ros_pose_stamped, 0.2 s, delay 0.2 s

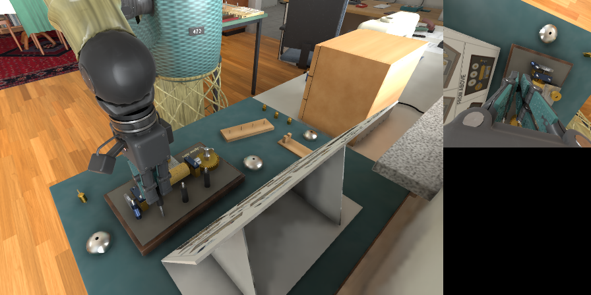R 755 -335 121, 0 0 -100, -96 -26 0, 8. Base. Camera 1069 -358 470, -67 35 -65, 47 88 -1
pose: {position: {x: 0.7550, y: -0.3345, z: 0.1210}, orientation: {x: -0.794, y: 0.607, z: 0.002, w: 0.001}}
gripper: {position: 0.0078}
base: {forward: 0.0000, left: 0.0000, turn_left: 0.000}

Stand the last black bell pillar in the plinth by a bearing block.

pose: {position: {x: 0.7551, y: -0.3346, z: 0.1102}, orientation: {x: -0.794, y: 0.607, z: 0.002, w: 0.002}}
gripper: {position: 0.0000}
